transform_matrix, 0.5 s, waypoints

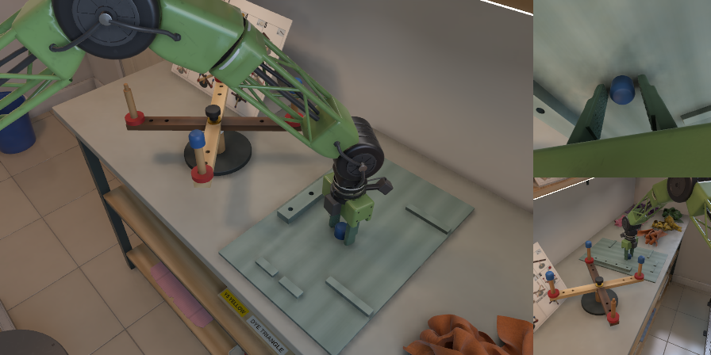R 960 -294 11, 0 0 -100, 4 -100 0, 46. Base. Camera 562 -791 773, 30 66 -69, 90 -43 -2
matrix: 0.999 0.043 -0.001 0.960 0.043 -0.999 0.004 -0.294 -0.001 -0.004 -1.000 0.011; gripper: 0.046
base: 0.000 0.000 0.000

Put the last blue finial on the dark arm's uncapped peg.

matrix: 0.999 0.043 0.000 0.960 0.043 -0.999 0.004 -0.294 0.000 -0.004 -1.000 0.011; gripper: 0.027
